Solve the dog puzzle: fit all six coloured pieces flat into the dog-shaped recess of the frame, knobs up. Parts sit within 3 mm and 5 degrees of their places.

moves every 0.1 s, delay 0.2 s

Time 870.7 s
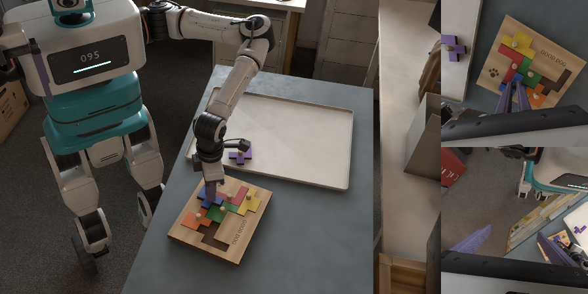C546 R394655430500600500588500548128e323612440 L497745439500600500519500402012e527657505

L500501500
hold
hold
L500502500
L500503500500500500511
hold
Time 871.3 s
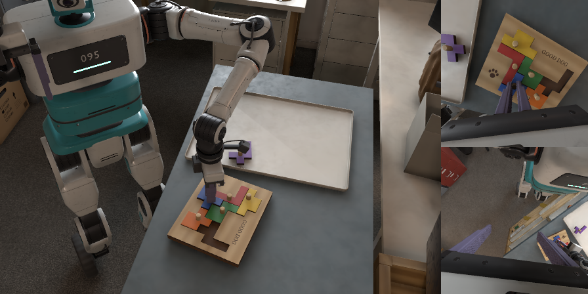C546 R394655430500600500588500548128e323612440 L497746439500600500519500402012e527657505

L500501500
hold
hold
hold
hold
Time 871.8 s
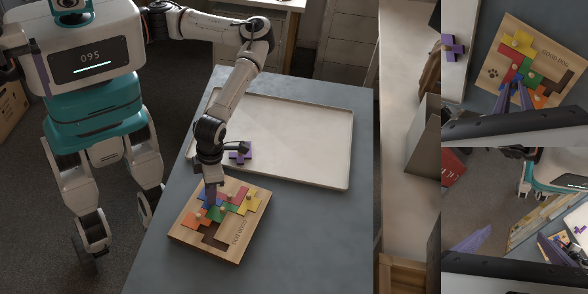C546 R394655430500600500588500548128e323612440 L497747439500600500519500402023e527658504

hold
L500492500
L502484502500501500517
L508479515500506500500
L514478529500512500500
L520485543500518501500e516493547
L525494552501524501500
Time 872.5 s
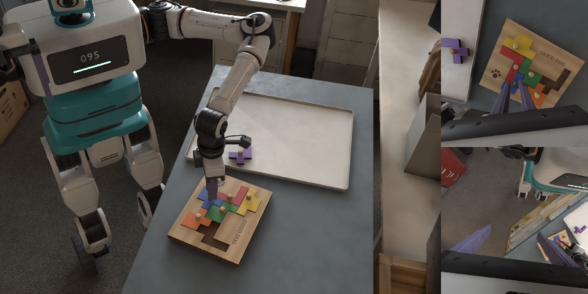C546 R394655430500600500588500548128e323612440 L499740444500600500513500401040e530654513

L526500555501526500500
L526503555501526500500
L525506552500525500500
L522509547501522500500
L516509534501516500500
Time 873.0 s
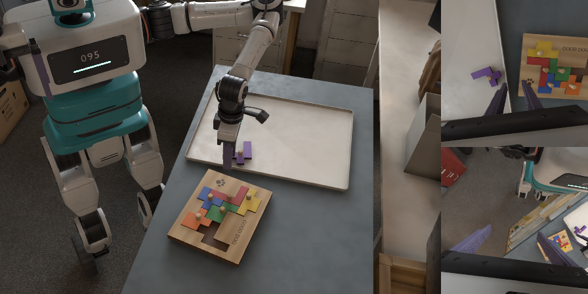C546 R394655430500600500588500548128e323612440 L513738471500600499469499405040e537659545

L510507520501511500500
L504504509
hold
hold
hold
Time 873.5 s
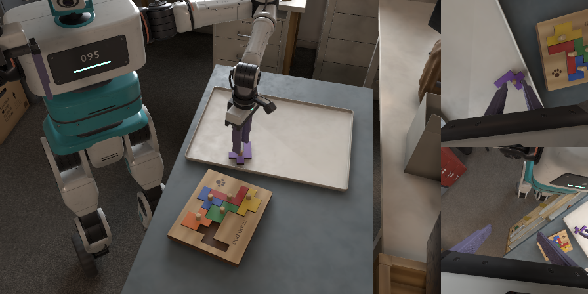C546 R394655430500600500588500548128e323612440 L519741484499600500448500414040e535663557

L501504500
L501508500
L500514500
L500518499
L500515499
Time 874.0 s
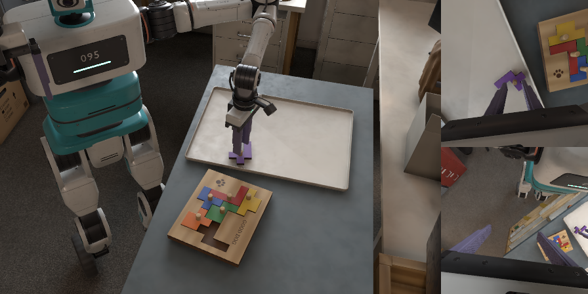C546 R394655430500600500588500548128e323612440 L520743484500600500449500414040e536663556

L500510500
L500505500
hold
hold
L500500500500500500460
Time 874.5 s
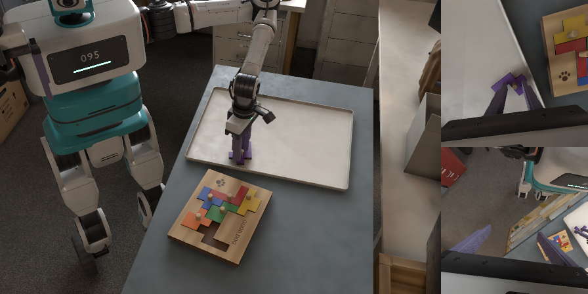C546 R394655430500600500588500548128e323612440 L520749484500600500449500414040e536664555

hold
hold
hold
hold
hold
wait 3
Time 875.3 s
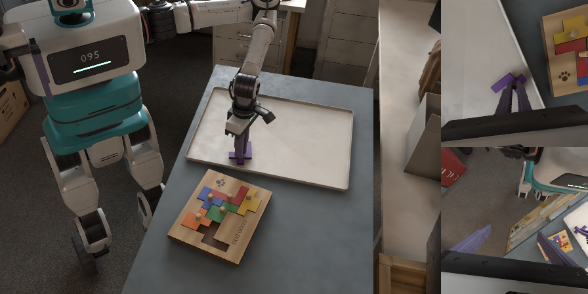C546 R394655430500600500588500548128e323612440 L520749484500600500449500414012e536664555

hold
L500492500
L500484499500501500500e499492501
L498476493500504500500e500489495
L495472485500509500500
L492477473500520500500
L489485463500530500500
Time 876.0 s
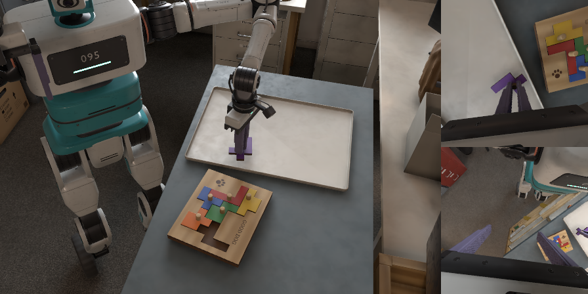C546 R394655430500600500588500548128e323612440 L519740481500600500443500418012e536661553

L487493457500534500500
L487498456500535500500
L488500456499535500500
L488500456499535500500
L487500455499535500500e489496456
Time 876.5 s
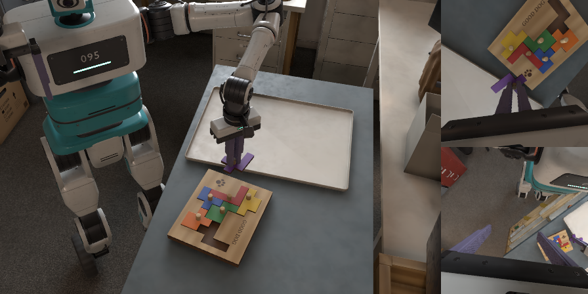C546 R394655430500600500588500548128e323612440 L512736459500600501406500467012e535655528

L487500455499535500500e487498458
L487500456499535500500e485501460
L488501457499536500500e483504461
L488502456499536500500
L487503456499535500500
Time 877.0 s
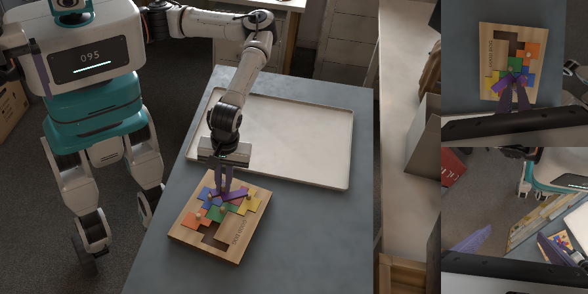C546 R394655430500600500588500548128e323611440 L504736434500600501405500533012e527656504

L488504459499533500500
L490505463499530500500
L493505474499522500500
L496504484499513499500
L499502492499506499500
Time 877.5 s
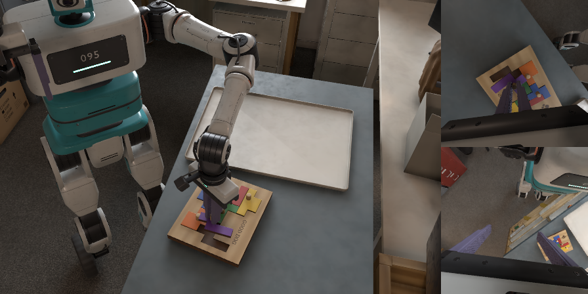C546 R394655430500600500588500548128e323611440 L498738414500600501438499578012e514661487

hold
hold
hold
L500503501
L500508500
L501510500
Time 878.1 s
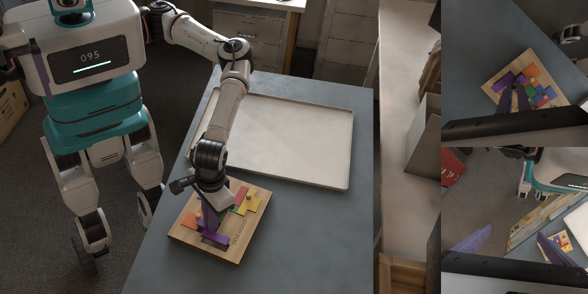C546 R394655430500600500588500548128e323611440 L498739412501600500442500581012e513661485

L501510500
L500508500
L500506500
L500505500
L500505500
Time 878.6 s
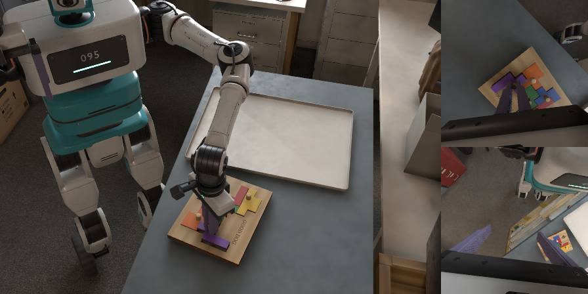C546 R394655430500600500588500548128e323611440 L498744412501600500442500581012e513664485

hold
L500501500
hold
hold
L500500500
L500499500
L499499500
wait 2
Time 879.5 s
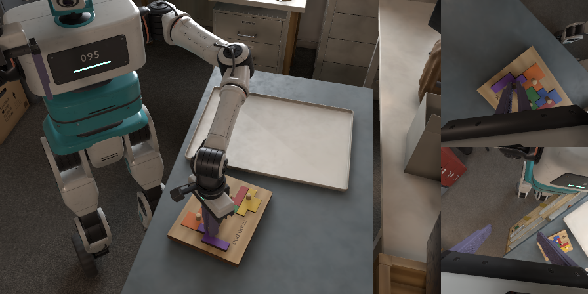C546 R394655430500600500588500548128e323611440 L498745412501600500442500581012e512664485

L501500500
hold
hold
L500500501
hold
L500500500
